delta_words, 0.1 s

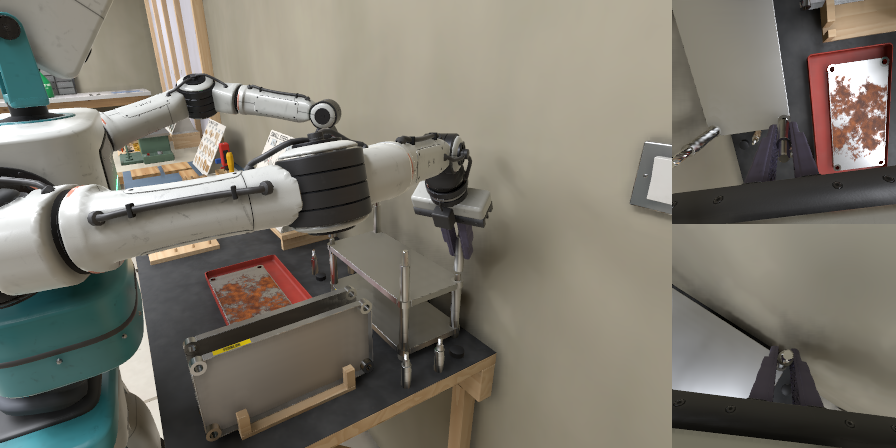R 234 371 730, 30 86 40, 80 0 -60, 18. L -29 376 927, 0 100 0, -88 0 -47, 18. Base. Camera 582, -2 38 92, 100 5 0

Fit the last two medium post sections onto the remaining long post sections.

R right 1 down 7 tipaway 0 close 18 L left 1 down 3 away 1 close 18 B500500500
